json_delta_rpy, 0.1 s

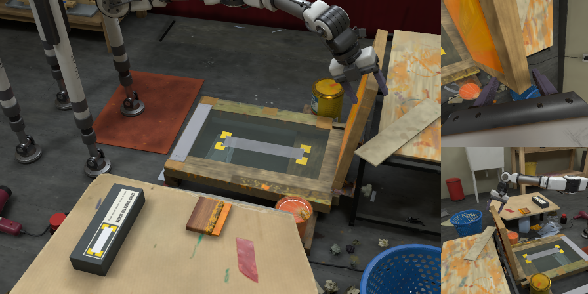R 1001 -185 477, 50 -3 -86, 86 -5 50, 72. Base. Camera 958 -1358 1359, -22 70 -68, 97 25 -5

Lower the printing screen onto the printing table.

{"arm": {"position": {"x": -7.2, "y": 0.2, "z": 1.9}, "rotation": {"roll": -0.4, "pitch": -0.3, "yaw": 0.0}, "grip": 0.56}}
